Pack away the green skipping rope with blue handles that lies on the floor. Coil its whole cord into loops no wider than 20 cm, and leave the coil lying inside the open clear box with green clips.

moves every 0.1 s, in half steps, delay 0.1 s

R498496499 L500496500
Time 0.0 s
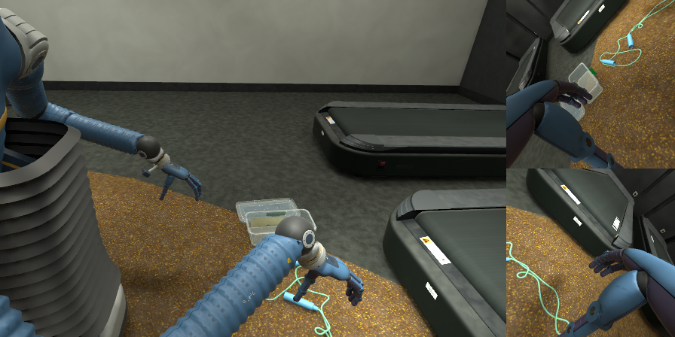C528 R549665393500600500599500510116t515473639i523611642m506611642r489611637e439631304 L433679522500600500401500490116t515527639i523389642m506389642r489388637e293603552

R497508498e488524519 L497504498e500514493
R494530499e470564545 L494522499e494538480
R493552500501500503500e458598563 L492542497501500503500e491560473
R496552500e462604568 L496546500e493568474
R503532499e471594565 L502536501e495564478
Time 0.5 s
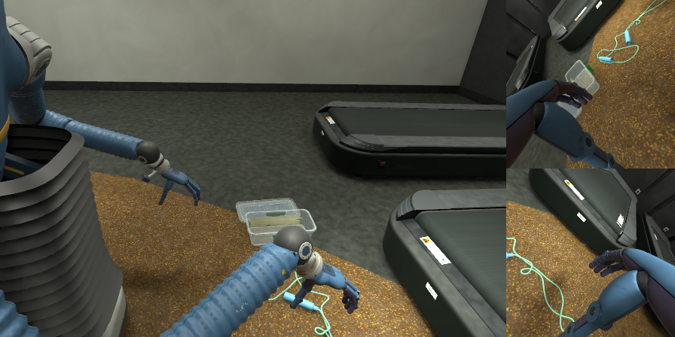C528 R548673393498600500599502510116t515473639i523611642m506611642r489612637e434643312 L431686522498600500401498490116t515527639i523389642m506389642r489388637e291609548

R504512500499500497500e480576563 L507518500499500497500e497554482
R506490501e483544558 L509500501500500496500e499536483
R504484500499500497500e489516536 Le500516488
R503488499
hold
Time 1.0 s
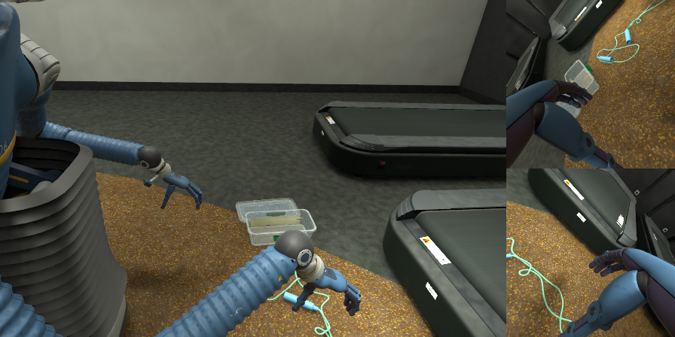C528 R550674393500600501599500510116t515473639i523611642m506611642r489612637e429659326 L433689522500600500401500490116t515527639i523389642m506389642r489388637e290620544

L498500499
hold
R494494501498496492500t500503501i500497500m500497500r500497500e497498482 L511498497500504500500t500497501i500503500m500503500r500503500
R487488506496488481500t500506502i500493500m500493500r500493500e489500458 L534500495500510500500t500494502i500507500m500507500r500507500
R482484510495480473500t500509502i500490500m500490500r500490500 L564504493500518500500t500491502i500510500m500510500r500510500
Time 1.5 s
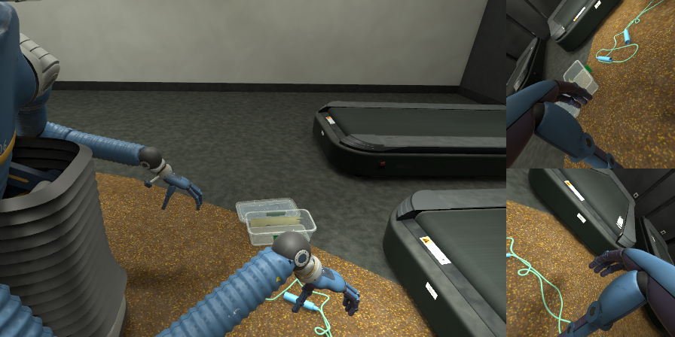C528 R549675393504600499599497512116t515475639i523609642m506609642r489610637e428658324 L434690522500600500400500492116t515525640i523391642m506391642r489390637e290620544

R479482511495476471500t500509501i500490500m500489500r500489500 L590508488500524500500t500490501i500510500m500511500r500511500
R479482511495478471500i500495500m500495500r500495500 L607508487500530500500t500491503i500510500m500511500r500510500
R480482509495478471500t500505500i500495500m500495500r500495500 L612508487500532500500t500492501i500510500m500510500r500510500
R480482509496478469500t500508501i500496500m500498500 L612508487498532499500t500489500i500511500m500510500r500510500
R479484508496478469500t500502500i500499500m500499500r500499500 L611510485498532499500t500488500i500511500m500510500r500511500e628510528
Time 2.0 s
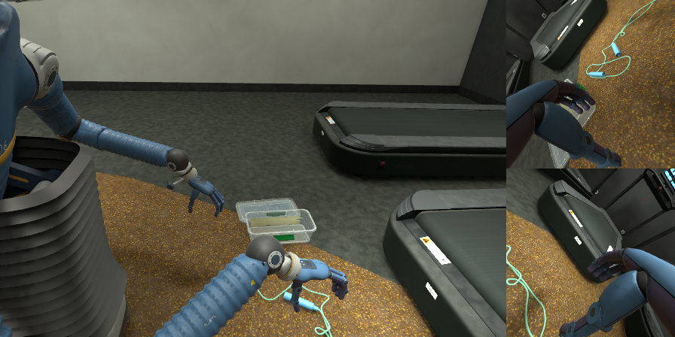C528 R546670396530595497590473533095t515487641i523597642m506597642r490597637e421660313 L459693519499600501401499516087t515510643i523408642m506408642r490407637e318621559

R479484511496476469500i500499500m500499500r500499500 L611510485498532499500t500495499i500511500m500511500r500511500e625518515
R480484509495476471500 L613508486498532499500t500497500i500505500m500506500r500505500e623520504
R480484509495478471500 L612510487498532499500t500496498i500505500m500505500r500505500e622524494
R483482508496478469500t500499500 L613508486499534497500t500493499i500504500m500504500r500504500e621526484
R480486509495478471500i500501500 L611510485499534497500e619530473
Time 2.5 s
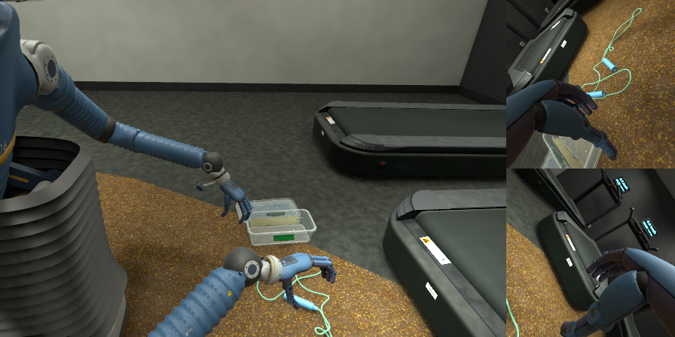C528 R542666399555583501571452551092t515488641i523595642m506596642r490596637e414660301 L489697515499600500410499544065t515501643i523421642m506421642r490420637e350625563

R483484508495478471500 L614508484498532499500t500496501
R483482508496476469500 L613506486500532500500i500501500
R481488507496476469500 L611510485500532500500t500493501i500504499m500502499
R482486505495478471500 L611510485501532498500t500498500i500499500m500499500
R483484508495478471500 L611508485499530497500t500497500i500501500m500501500
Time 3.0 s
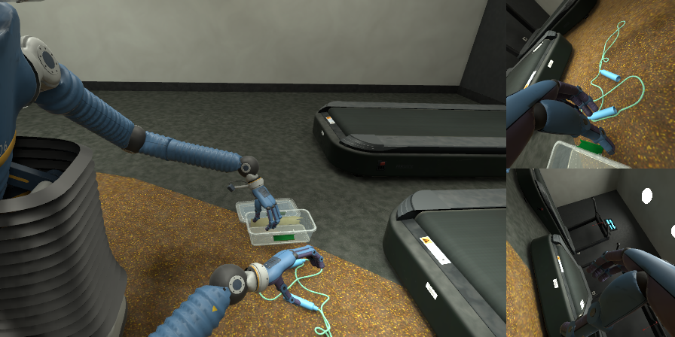C528 R538662402574566510544440566093t515487641i523596642m506596642r490596637e409658291 L518701512499600500427499569054t515494644i523425642m506424642r490422637e382631554

R484484507496476469500 L612508487501530498500t500501500i500498501m500499501
R482486505496476469500 L612508487501532498500i500499500
R484486507495478471500 L604508485501530498500m500499500
R486486508495478471500 L591506486501526498500
R486486508495478471500 L572504491501520498500
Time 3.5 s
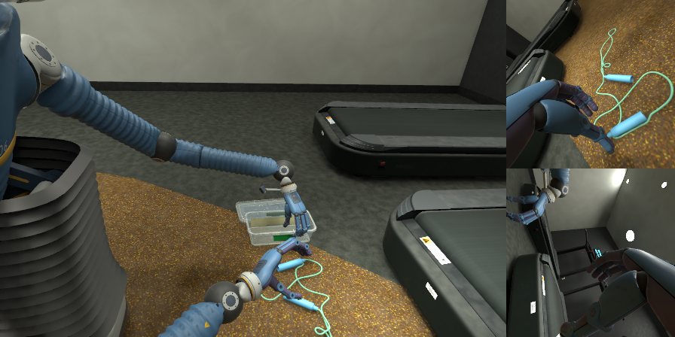C528 R535657405586545524513436575093t515487641i523596642m506596642r490596637e405657285 L547704508500600500449500586056t515494644i523423642m506423642r490422637e415631538

R485486505495476471500 L554500493500516500500
R488486504496482476500 L533498497502510501500
R494492501499490487500
L501496498
L498496499501500498500
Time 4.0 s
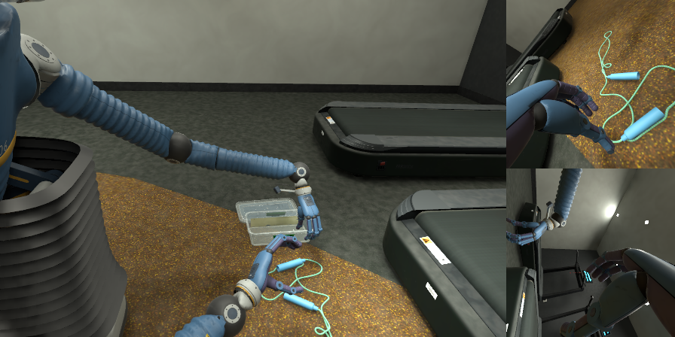C528 R532654407589529535490438578093t515487641i523596642m506596642r490596637e403656283 L556705507499600500458500591056t515494644i523423642m506423642r490422637e431627527

hold
L500496500
hold
R498494499
R498492499
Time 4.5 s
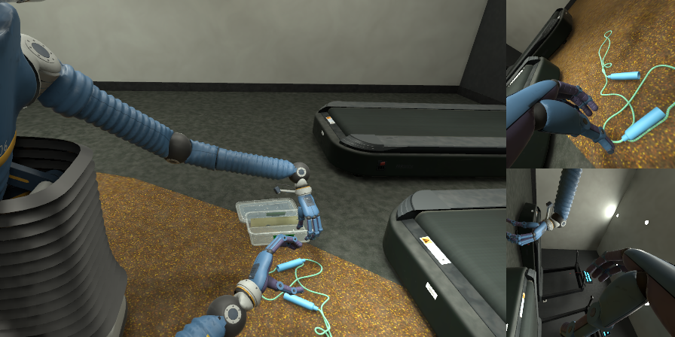C528 R533654407589529535490438578093t515487641i523596642m506596642r490596637e404656282 L557705507500600500458500591056t515494644i523423642m506423642r490422637e431627527

hold
R500496500
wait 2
L492516495
L485540490
L476568482
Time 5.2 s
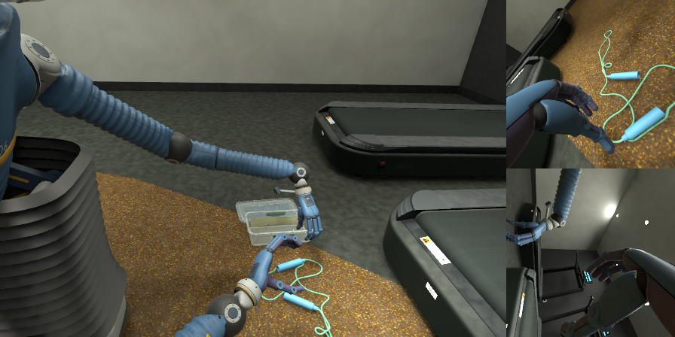C528 R533654407589529535490438578093t515487641i523596642m506596642r490596637e404656282 L556706507500600500458500591056t515494644i523423642m506423642r490422637e431627527

L474584481
L474598481
L481596486
L488584493501500498500
L495566497
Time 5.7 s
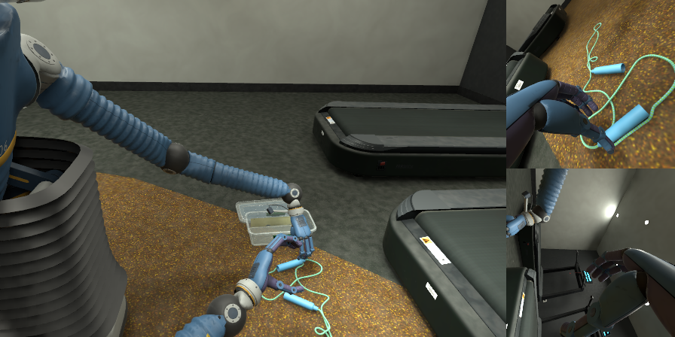C528 R533654407589529535490438578093t515487641i523596642m506596642r490596637e404656282 L551729502499600500458500591056t515494644i523423642m506423642r490422637e430634518

L499546497
L498532499
L500520500
L499510502
L499502497
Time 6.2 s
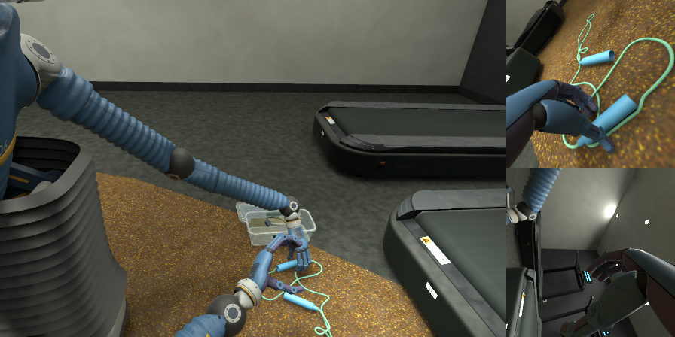C528 R533654407589529535490438578093t515487641i523596642m506596642r490596637e404656282 L550743502500600500458500591056t515494644i523423642m506423642r490422637e436634509

hold
hold
hold
Lt502483501i502508502m500510501r500484501
Lt503473501i503513499m500513498r500483501
Lt503473501i502514498m500513498r500483500
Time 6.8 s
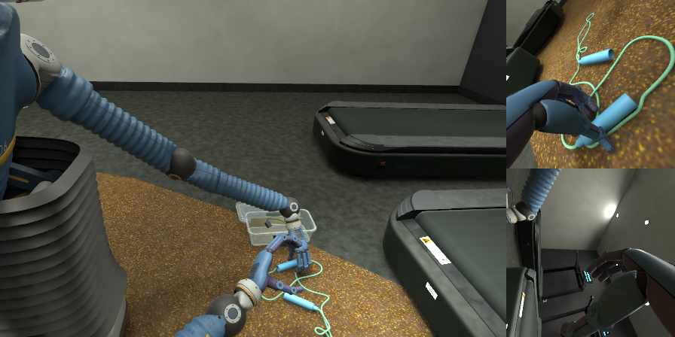C528 R533654407589529535490438578093t515487641i523596642m506596642r490596637e404656282 L550743502500600500458500591051t516491644i523425642m506425642r490419638e437634508

Lt504473498i499516496m500514496r500485499
Lt504472497i497514496m500513496
Lt504472497i497515495m500513496
Lt504472497i497516494
L496498502500500500500m500513495
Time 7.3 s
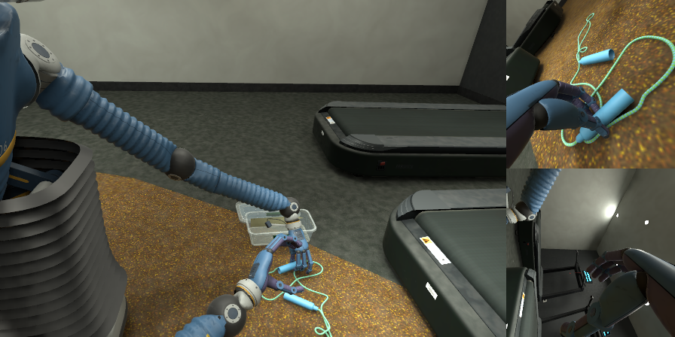C528 R533654407589529535490438578093t515487641i523596642m506596642r490596637e404656282 L550743502500600500458500591024t518473645i526433642m506434642r489395638e437634508

hold
Lt502472497
hold
hold
R493492503499492487500 L497474501
R488488504494482475500 L497448501e478500536
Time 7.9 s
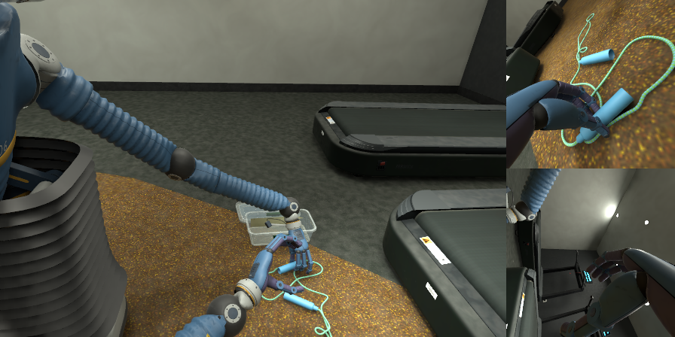C528 R533654407589529535490438578093t515487641i523596642m506596642r490596637e404656282 L550743502500600500458500591024t519472645i526433642m507434642r489394638e437634508

R486484508493478470500 L499412502
R489482507493478470500 L500388500500498500500
R489486507495478471500 L497382498498490499500
R490486505495476471500 L496382495497484501500
R489484507495476471500 L496380488497480501500
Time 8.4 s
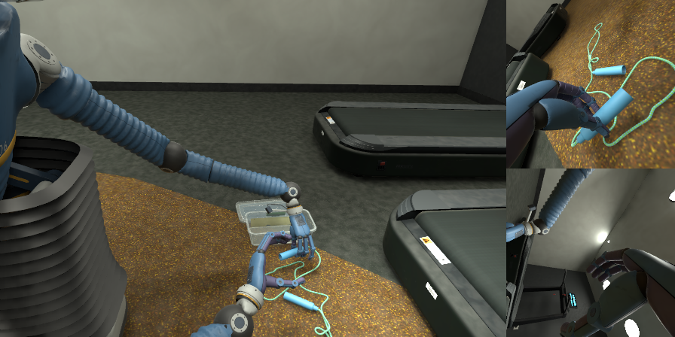C528 R529650409586510550462448576093t515487641i523596642m506596642r490596637e405655281 L550722502501600500455500590024t519473645i526433642m507434642r489394638e426634524

R489482507496478469500e521496508 L496382476498478499500e469488546
R489484507495478471500e522498509 L492388464498478499500
R491484506495478471500e529492506 L488392455497480501500
R491482506493478470500e536486503 L486394444496480500500
R491484506493478470500e537486504 L486396439497480498500
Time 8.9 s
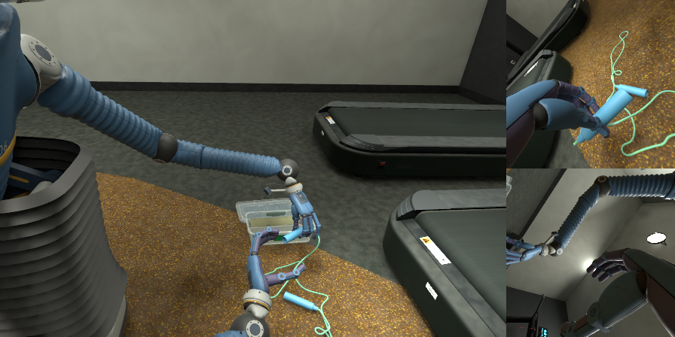C528 R526645412574490566435466568093t515487641i523596642m506596642r490596637e411653281 L548693495501600499440501580024t519473645i526433642m507434642r489394638e417631536

R490484508495476471500e542486505 L486402432498480499500
R493486507495478473500 L485406429498478499500
R495486504497486482500 L483408426498478499500
L481410425498480499500
L482412420498480499500
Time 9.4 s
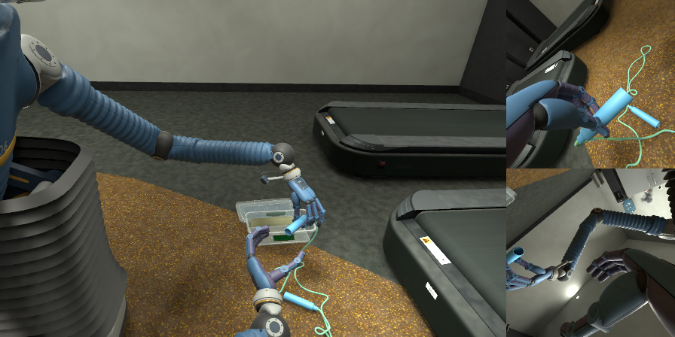C528 R523642414557478579418487556093t515487641i523596642m506596642r490596637e420649281 L545668477503600498425503566024t519473645i526433642m507434642r489394638e415630539

L482414420498480499500
L481414417498480499500
L483414418500478500500
L482414420500478500500
L480414419499480497500
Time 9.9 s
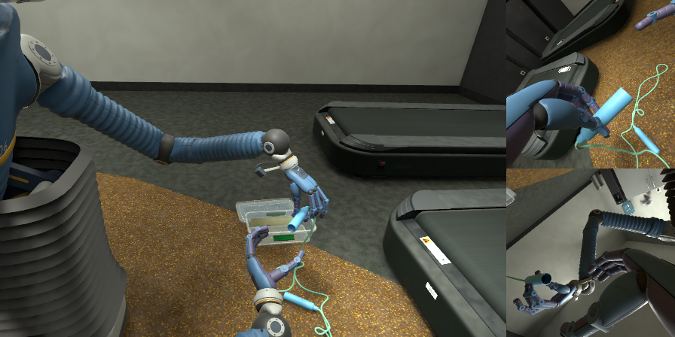C528 R523642414557478579418487555093t515487641i523596642m506596642r490596637e420649281 L540646456504600498414505551024t519473645i526433642m507434642r490394638e420632532

L481414417499480497500
R499496502 L483416418500480500500
L482414420500480500500
L482414420499480497500
L480412419499482497500
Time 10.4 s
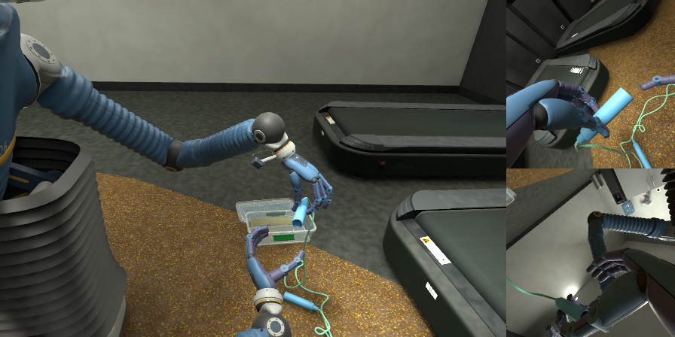C528 R523642415557477579418487555093t515487641i523596642m506596642r490596637e420649281 L536625436505600498406506534024t519473645i526433642m507434642r490394638e432632519

L482416420500486500500
L484424428
L485436441
L488450455
L493462470
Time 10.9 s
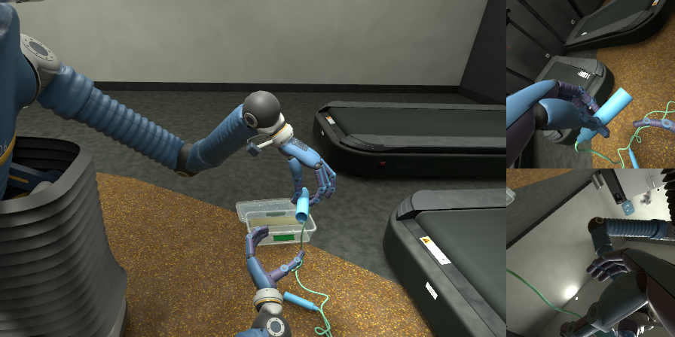C528 R523642415557477579418487555093t515487641i523596642m506596642r490596637e420649281 L532606416507600498403507524024t519473645i526433642m507434642r490394638e447627503

L496478483
L498490496
hold
hold
hold
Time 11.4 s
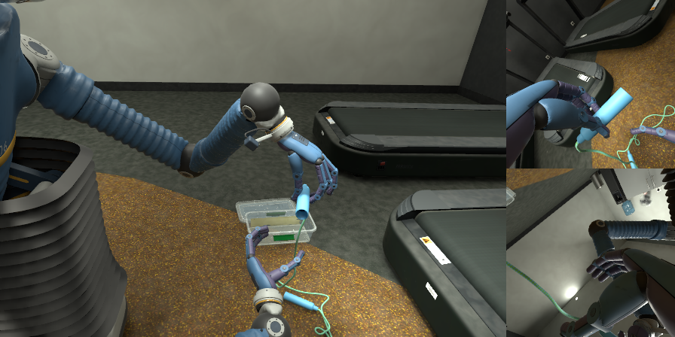C528 R523642415557478579418487555093t515487641i523596642m506596642r490596637e420649281 L531601412506600498403507524024t519473645i526433642m507434642r490394638e450625499

hold
hold
L498494503
hold
hold
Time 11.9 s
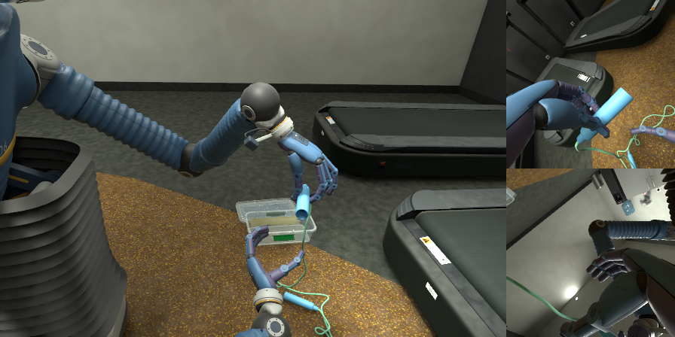C528 R523642415557478579418487555093t515487641i523596642m506596642r490596637e420649281 L531601412506600498403507525024t519473645i526433642m507434642r490394638e450625499

hold
hold
hold
hold
hold
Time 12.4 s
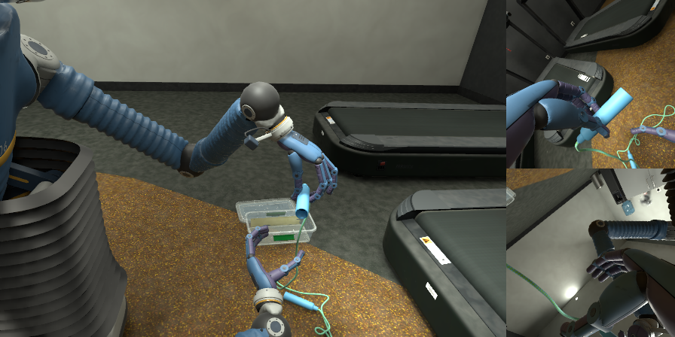C528 R523642415557478579418487555093t515487641i523596642m506596642r490596637e420649281 L531601412506600498403507524024t519473645i526433642m507434642r490394638e450625499

R514492516498500499500t500500502i500499500m500499500r500499500
R529486532t500503502i500495500m500495500r500495500
R548480556t500509500i500492500m500492500r500492500
R560478570t500512500i500490500m500490500r500490500
R563474580i500489500m500489500r500490500
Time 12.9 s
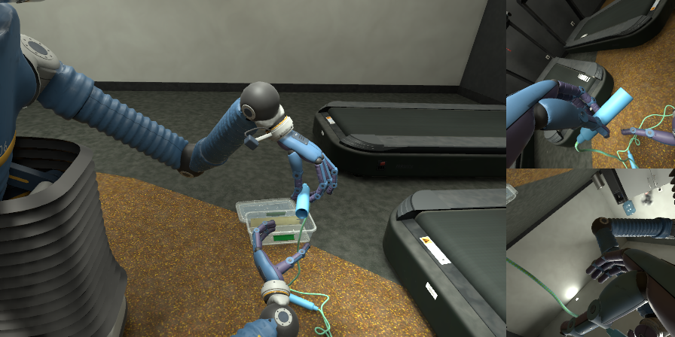C528 R529640421557478579418487555085t515491643i523591642m506591642r490591637e426649287 L531601412506600498403507524024t519473645i526433642m507434642r490394638e450625499

R562474579i500495500m500495500r500495500
R551476572t500504498i500496500m500496500r500496500
R543478563t500505499
R532484546t500497499i500498500
R522488533t500504501i500495499m500497499
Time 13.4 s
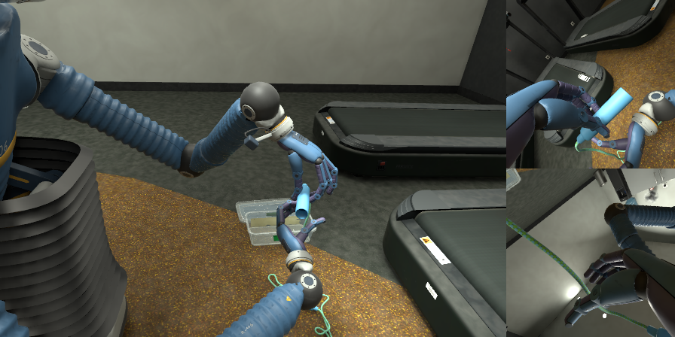C528 R544634440557477579418487555066t515500643i523581642m506581642r490581637e442646305 L531601412506600498403507525024t519473645i526433642m507434642r490394638e450625499

R511492516t500501500i500499500m500499500
R503494507t500504500i500501500m500501500 L498494499
Rt500504500i500499500m500499500
Rt500501500i500501500m500501500
hold
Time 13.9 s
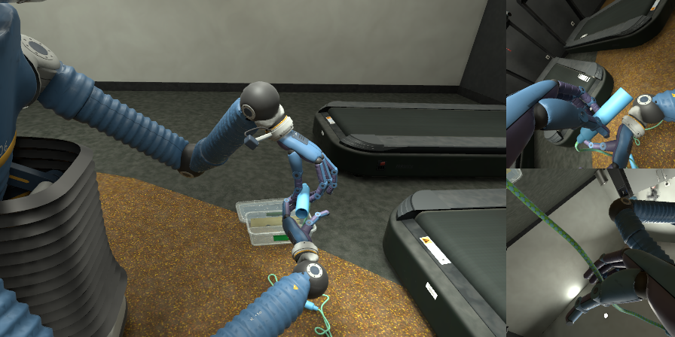C528 R547633444557478579418487555061t515503643i523579642m506580642r490581637e445645310 L531601412506600498403507524024t519473645i526433642m507434642r490394638e450625499

hold
L497496501
R499496497
hold
hold
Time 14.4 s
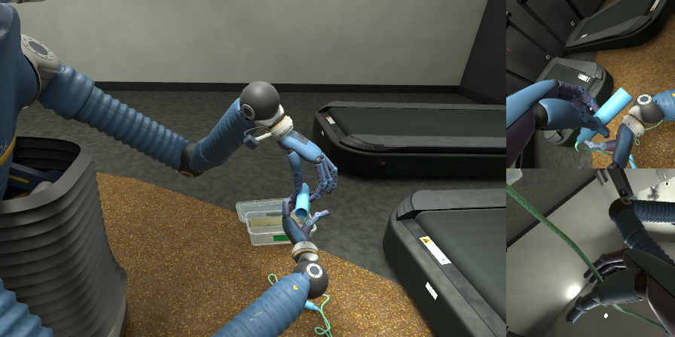C528 R547633444557478579418487555062t515502643i523580642m506580642r490581637e445645309 L531601412506600498403507525024t519473645i526433642m507434642r490394638e450625499

hold
Rt500502500i500491500m500491500r500491500
Ri504492502m501492503r498492503
Ri502483496m500484495r498484496
Ri500483495m499484494r499484495
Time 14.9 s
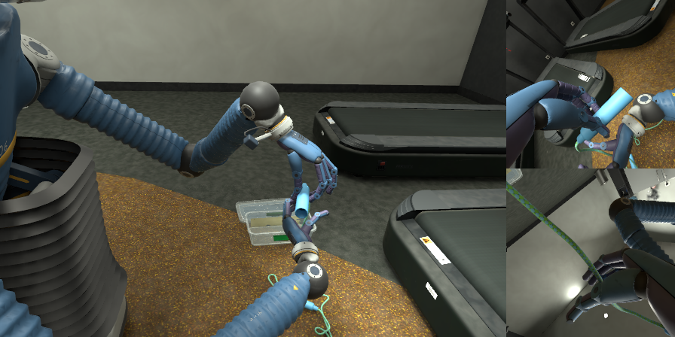C528 R547633444557478579418487555054t515504643i524573643m506573643r489574638e445645309 L531601412506600498403507525024t519473645i526433642m507434642r490394638e450625499

Ri497484495m499484494r500484495
Ri497485494m500486493r501485493
Ri497486493m500486492r501486493
Ri497487493m500487491r502486492
Ri498489495m499488490r501487491
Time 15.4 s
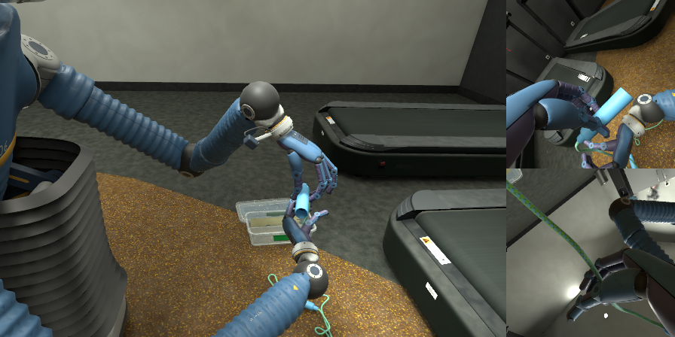C528 R547633444557478579418487555028t515505643i522547633m506549632r489548628e445645309 L531601412506600498403507525024t519473645i526433642m507434642r490394638e450625499

Ri498490495m499488490r501488490
Rm499489489r501489490
Rm498490490r502490489
Rm500493493r501492490
Rm500496496
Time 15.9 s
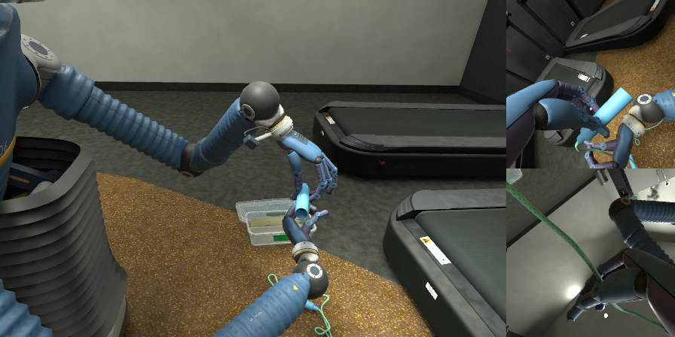C528 R547633444557478579418487555011t515505643i519533626m504530616r491529613e445645309 L531601412506600498403507525024t519473645i526433642m507434642r490394638e450625499

hold
R499496502
hold
hold
R497496501
hold
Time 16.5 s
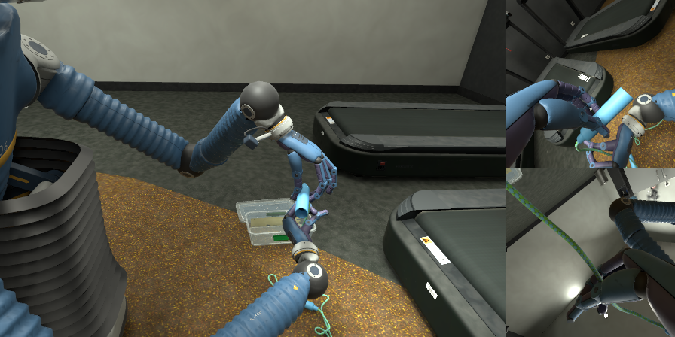C528 R547633444557478579418487555010t515505643i519532626m505528613r491524607e445645309 L531601412506600498403507524024t519473645i526433642m507434642r490394638e450625499

hold
L500502486494502499500
L503508469487506499500
L503516450479512499500
L504520437473514497500
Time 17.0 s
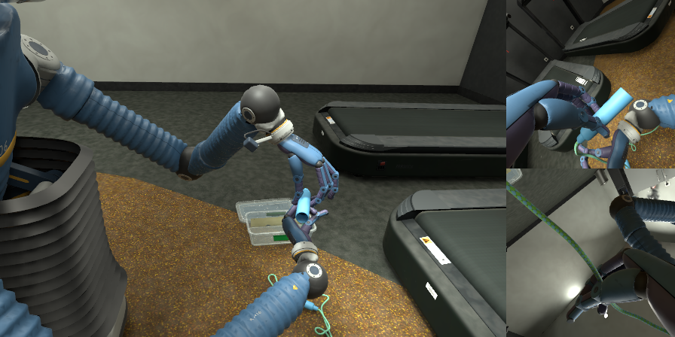C528 R547633444557478579418487555010t515505643i519532626m505528613r491524607e445645309 L531602408507599492404509527024t519473645i526433642m507434642r490394638e449627498

L504526429471514498500e475534480
L504526429469516497500e482516503
L505530435469516497500e477520502
L504540441469516497500e464538487
L503556457469516497500e447554486
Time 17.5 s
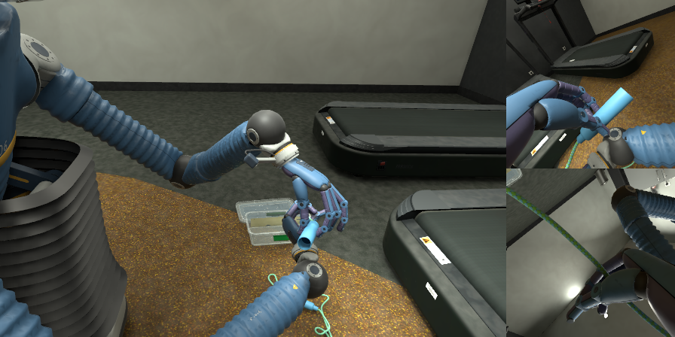C528 R547633444557478579418488555010t515505643i519532626m505528613r491524607e445645309 L533610389505594466409518537024t519473645i526433642m507434642r490394638e444633494

R503496499 L496564481471514501500e441554501
R521494497 L467544503484512514500e458532514
R539494491 L438514516499510528500e485506521
R548492483 L425498529513508532500e502486527
R545498477 L426510539521508530500e504482535
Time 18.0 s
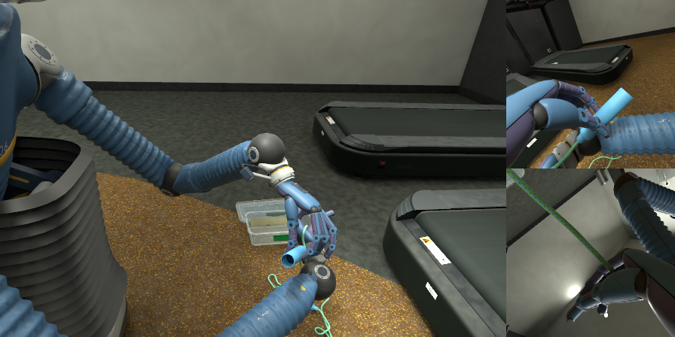C528 R552633443557478579418488555010t515505643i519532626m505528613r491524607e447644311 L524620386490588454411513544024t519473645i526433642m507434642r490394638e435641494

R541500472 L436528550531508519500
R536496468 L445542553537506509500
R529494464 L457554561537504497500
R523494460 L467562564536504487500
R517496454 L480566570531504477500
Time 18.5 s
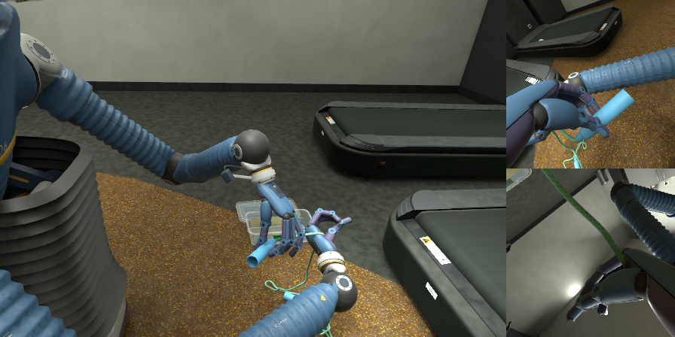C528 R562633435557478579418488555010t515505643i519532626m505528613r491524607e451640311 L509631401481596481413492548024t518472645i526433642m507434642r490394638e434637506

R511494448 L490564576525502471500
R501494442 L505556586516500470500
R491492435 L517546593508500472500
R476492429 L537522599502500482500
R463490432 L555500596500498493500e479472560
